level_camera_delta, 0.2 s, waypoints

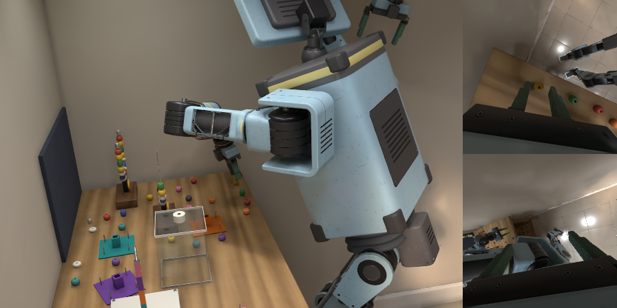R 452 282 1638, -29 94 19, 96 28 8, 110. L -32 720 1609, 23 97 9, 38 0 -93, 37. Base. Camera 765, -2 37 93, 100 6 0

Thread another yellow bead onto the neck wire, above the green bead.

R500500500 L500499500501500500500 B500500500
